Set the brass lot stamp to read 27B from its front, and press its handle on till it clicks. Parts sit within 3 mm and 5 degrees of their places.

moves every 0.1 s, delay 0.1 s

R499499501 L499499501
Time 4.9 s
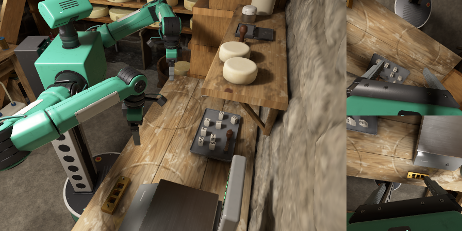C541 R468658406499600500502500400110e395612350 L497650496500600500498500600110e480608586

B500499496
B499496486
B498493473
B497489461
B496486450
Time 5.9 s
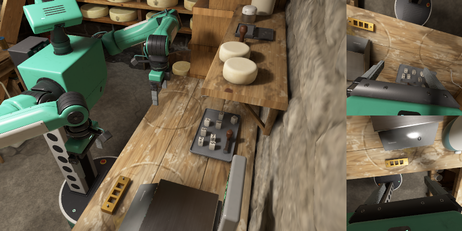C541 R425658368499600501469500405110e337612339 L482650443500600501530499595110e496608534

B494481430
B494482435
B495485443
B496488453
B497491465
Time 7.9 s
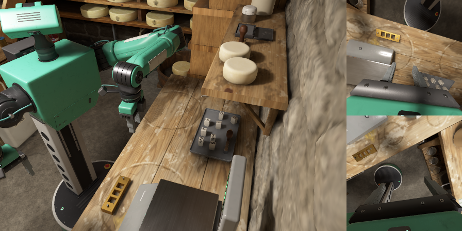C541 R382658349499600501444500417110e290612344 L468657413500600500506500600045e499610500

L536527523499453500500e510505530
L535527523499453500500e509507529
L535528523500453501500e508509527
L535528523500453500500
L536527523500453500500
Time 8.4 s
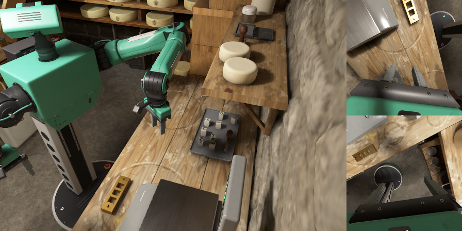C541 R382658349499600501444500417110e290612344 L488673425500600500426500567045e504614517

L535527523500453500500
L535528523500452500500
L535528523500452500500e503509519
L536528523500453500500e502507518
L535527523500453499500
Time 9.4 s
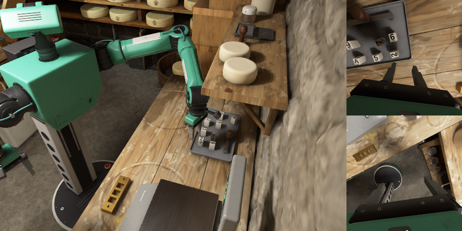C541 R382658349499600501444500417110e290612344 L525702447499600500445500417045e508625536

L519510514500474499500
L510504508500485500500
hold
L500499501
hold
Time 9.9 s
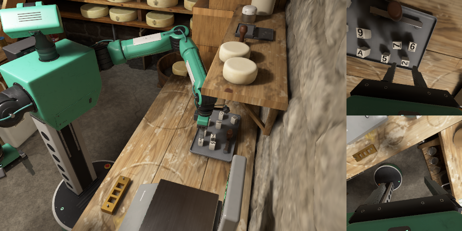C541 R382658349499600501444500417110e290612344 L533706452499600500475500403045e508627538

hold
hold
hold
L499498501
L498498501
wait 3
L497504501500499500500
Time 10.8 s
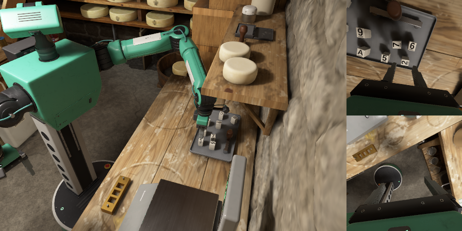C541 R382658349499600501444500417110e290612344 L533706452500600500475500403045e508626538

L495509500
L496519500
L498526501
L499522501
L500513501499500499460
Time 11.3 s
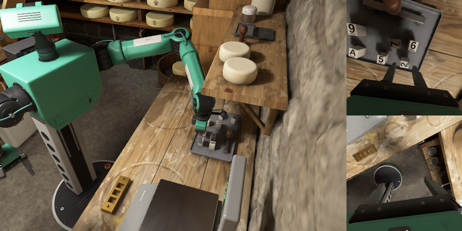C541 R382658349499600501444500417110e290612344 L531715452499600500476500403045e509631537

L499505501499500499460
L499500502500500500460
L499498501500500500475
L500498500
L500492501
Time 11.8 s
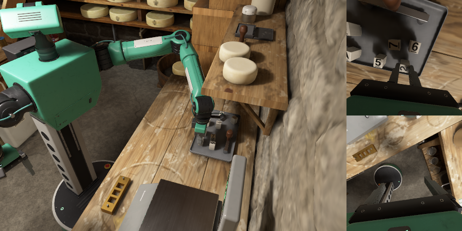C541 R382658349499600501444500417110e290612344 L531717452500600500476500403025e509632537

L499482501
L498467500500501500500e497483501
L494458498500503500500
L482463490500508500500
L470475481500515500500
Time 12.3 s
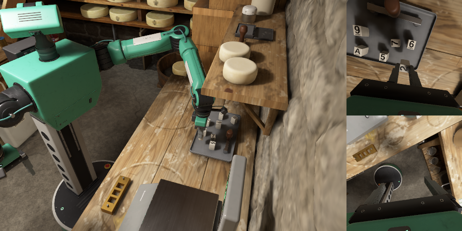C541 R382658349499600501444500417110e290612344 L529703450500600499473500404026e507624538

L460487473500521500500
L454495470500524500500
L451500469500526501500
L451500468500526501500e499497465
L451499468500526500500e497496462
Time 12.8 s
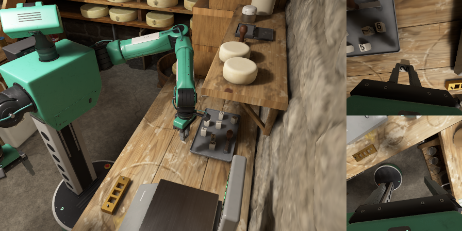C541 R382658349499600501444500417110e290612344 L506698435500600500435500424025e507621523

L451498468500526500500e496498461
L451499469500526500500e495501461
L451499469499525500500e493501460
L451500469499525500500e490501457
L451500469500526500500e488503456
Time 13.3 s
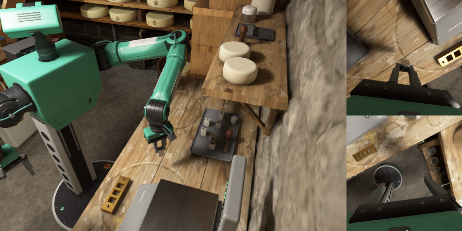C541 R382658349499600501444500417110e290612344 L479698417501600500407501464025e503620501

L451500469500526501500e485505454
L452503469500526501500
L452513469499525500500
L453523470499524500500
L462523476499520500500
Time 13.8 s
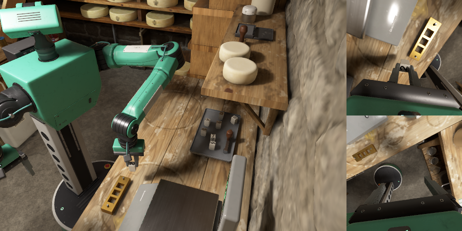C541 R382658349499600501444500417110e290612345 L455701401500600501400500508025e496623481

L473519483499514500500
L486511492499508500500
hold
L500499502
hold
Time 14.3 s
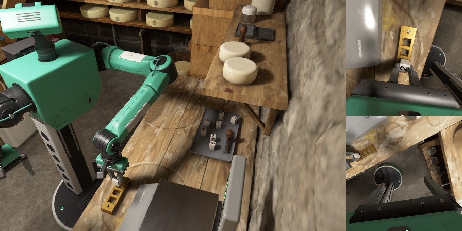C541 R382658349499600501444500417110e290612345 L443710392500600500405500531025e489630469

hold
hold
hold
hold
hold
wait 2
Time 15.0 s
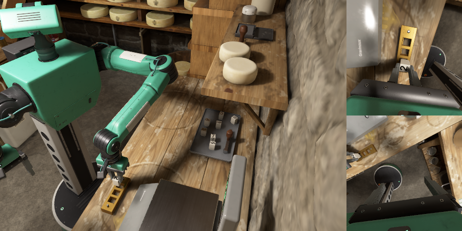C541 R382658349499600501444500417110e290612345 L443709392500600500405500531025e489630469

L500501502
L501503503
L502504504
L502503505
L502503504
L502504504
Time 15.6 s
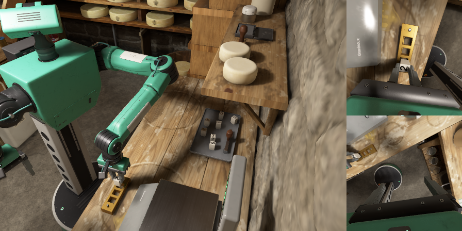C541 R382658349499600501444500417110e290612345 L443711393500600500405500531025e490631470

L502504504
L501504503
L501504502
L500504501
L500504501
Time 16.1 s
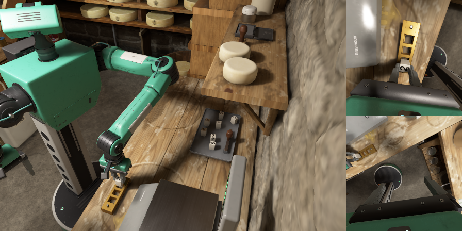C541 R382658349499600501444500417110e290612345 L444714394500600500405500531025e491632470

L500505501
L500505501
L499505502
L499505502
L500506503
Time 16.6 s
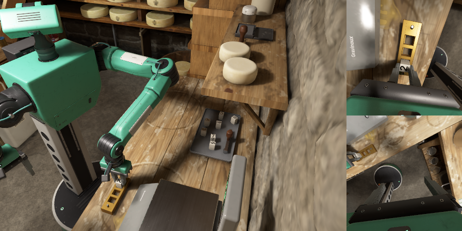C541 R382658349499600501444500417110e290612345 L444717394500600499405500531025e491634470

L500505502
L500505502
L500505503
L500505503
L500505503
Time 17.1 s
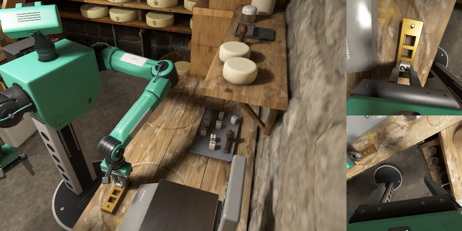C541 R382658349499600501444500417110e290612345 L444720394500600499405500531025e491636469

L500507503
L500499501500500500500
L500499502
hold
hold
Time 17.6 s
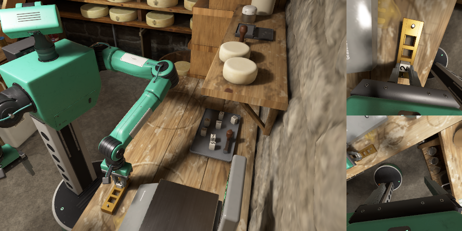C541 R382658349499600501444500417110e290612345 L444720394500600499405500531025e491636469

hold
hold
L500499502500500500515
L500498502500500500510
L501492503500499500500
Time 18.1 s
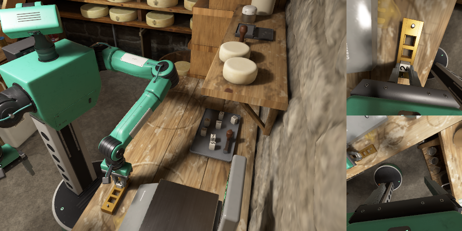C541 R382658349499600501444500417110e290612345 L444720394500600499405500531038e491636470

L504482504501497500500
L516469511501492500500
L529462519500486500500
L541470527500480500500
L547485531500476500500
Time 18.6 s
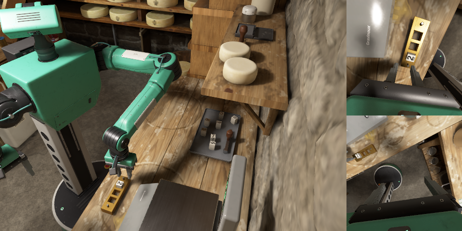C541 R382658349499600501444500417110e290612345 L454707399500600500401500515035e497627482

L549495532500475500500
L550498532500475500500e515496541
L549499532500475500500e513497541
L549499532500475500500e511500539
L550500532501475500500e509501538
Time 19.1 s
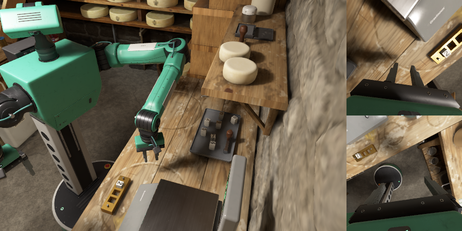C541 R382658349499600501444500417110e290612344 L481705416500600499405500468035e506625506

L550499533501475500500e506499535
L550499533500475500500
L549499532500475499500
L549500532500475499500
L549499532500475500500
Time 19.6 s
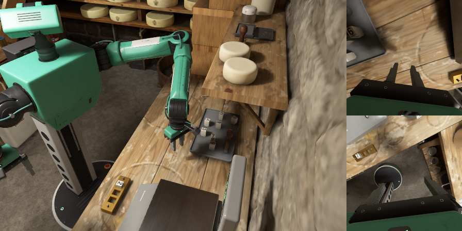C541 R382658349499600501444500417110e290612344 L509705434500600500431500427035e508626525

L550499532500475500500
L550500532500476499500e500503520
L549500532500476499500e500503516
L547500531500476500500e500504512
L538506525500480500500
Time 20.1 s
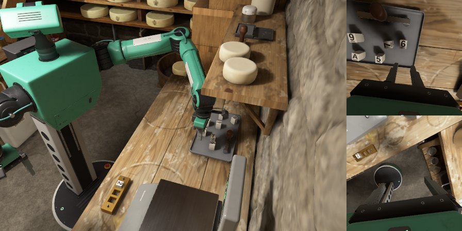C541 R382658349499600501444500417110e290612344 L534705449500600500468500405035e508627536

L527510518500486499500
L514507510500493499500
hold
L500499501
L499499501500500500500
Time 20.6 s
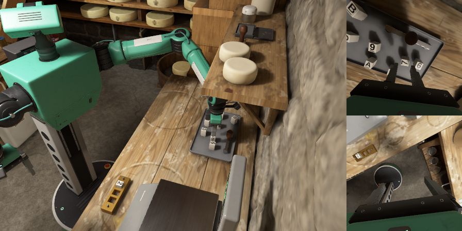C541 R382658349499600501444500417110e290612344 L546708457500600500490500401035e508630539

hold
hold
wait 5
L501503500
L501507499
L500515500
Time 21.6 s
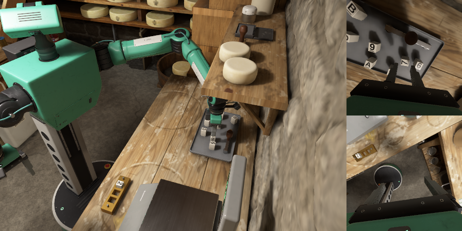C541 R382658349499600501444500417110e290612344 L547709457500600500490500401035e508630539

L500520501
L500517501
L499510501500501499465
L499503501
L499500501500500500500
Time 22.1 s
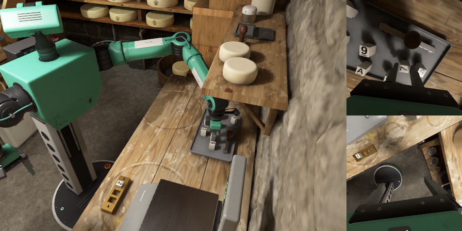C541 R382658349499600501444500417110e290612344 L547717456500600500489500401025e509634537

hold
L499499501
L499491501
L499480501
L498465500
